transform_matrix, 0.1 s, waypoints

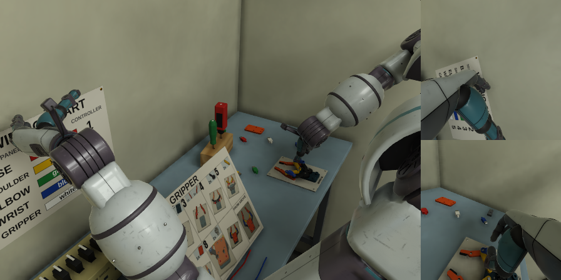R 421 -530 53, 23 -9 -97, -3 -100 9, 4, tips 24 40 133, 26 76 135, 8 54 92. L 780 247 497, 64 -77 9, -72 -55 43, 119, tips 21 14 152, 30 -130 154, 6 -130 154. Base. Camera 83 677 868, 45 -72 -52, -85 -53 0
right matrix: 0.972 -0.028 0.234 0.421 -0.006 -0.996 -0.093 -0.530 0.235 0.089 -0.968 0.053; gripper: 0.004; thumb: 0.024 0.040 0.133; index: 0.026 0.076 0.135; middle: 0.008 0.054 0.092
left matrix: 0.277 -0.719 0.637 0.780 0.336 -0.549 -0.765 0.247 0.900 0.427 0.090 0.497; gripper: 0.119; thumb: 0.021 0.014 0.152; index: 0.030 -0.130 0.154; middle: 0.006 -0.130 0.154
base: 0.000 0.000 0.000

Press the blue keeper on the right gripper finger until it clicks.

right matrix: 0.987 -0.018 0.157 0.417 0.019 -0.972 -0.233 -0.526 0.157 0.233 -0.960 0.066; middle: 0.008 0.055 0.092
left matrix: 0.278 -0.719 0.637 0.781 0.336 -0.548 -0.766 0.247 0.900 0.427 0.089 0.497; thumb: 0.021 0.013 0.152
base: -0.001 0.000 0.000
